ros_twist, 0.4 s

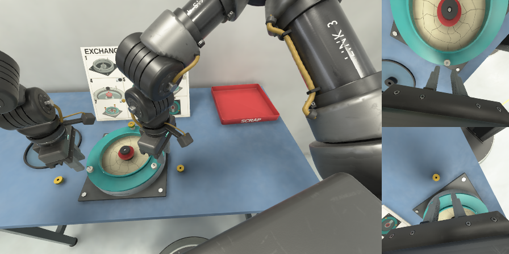R 392 -56 115, 0 0 -100, -73 68 0, 28. L 468 178 108, 0 0 -100, -100 2 0, 28. Base. Camera 122 -31 527, 62 -26 -74, -39 -92 0

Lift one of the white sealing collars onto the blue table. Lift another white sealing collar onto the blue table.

right_twist: {linear: {x: 0.013, y: 0.071, z: -0.066}, angular: {x: 0.00, y: 0.00, z: -1.01}}
right_gripper: {position: 0.028}
left_twist: {linear: {x: -0.005, y: -0.017, z: -0.073}, angular: {x: -0.01, y: 0.00, z: -0.08}}
left_gripper: {position: 0.028}
cmd_vel: {linear: {x: 0.000, y: 0.000}, angular: {z: 0.000}}
